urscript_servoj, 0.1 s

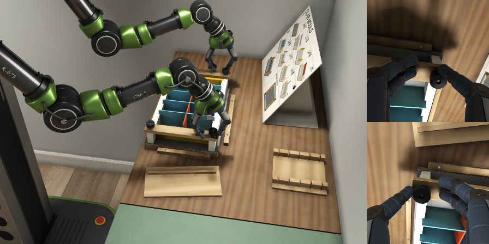R joints -26 25 80 -11 -63 -164, 640 35 958, 5 1 -100, -98 -20 -5, 38, tips 0 -30 146, 12 24 147, -12 25 146. L joints 21 20 87 13 -66 161, 632 413 957, 5 0 -100, 100 6 5, 32, tips 0 25 145, 12 -24 146, -12 -25 147. Torso joints 711. Base. Camera 737 -956 1833, -14 75 -64, 98 18 0
servoj([-0.4597, 0.4307, 1.4004, -0.1906, -1.1039, -2.8651]) # right
rq_move(179) # right
set_thumb([0.000, -0.030, 0.146]) # right
set_index([0.012, 0.024, 0.147]) # right
set_middle([-0.012, 0.025, 0.146]) # right
servoj([0.3751, 0.3509, 1.5236, 0.2253, -1.1603, 2.8172]) # left
rq_move(191) # left
set_thumb([0.000, 0.025, 0.145]) # left
set_index([0.012, -0.024, 0.146]) # left
set_middle([-0.012, -0.025, 0.147]) # left
set_torso([0.711])
set_base([0.000, 0.000, 0.0000])

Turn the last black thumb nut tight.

servoj([-0.4556, 0.3629, 1.5042, -0.1868, -1.1379, -2.8746]) # right
rq_move(206) # right
set_thumb([0.000, -0.028, 0.146]) # right
servoj([0.3311, 0.3552, 1.5172, 0.1958, -1.1461, 2.8607]) # left
rq_move(187) # left
set_thumb([0.000, 0.027, 0.146]) # left
set_middle([-0.012, -0.025, 0.146]) # left
set_base([0.000, 0.000, -0.0003])
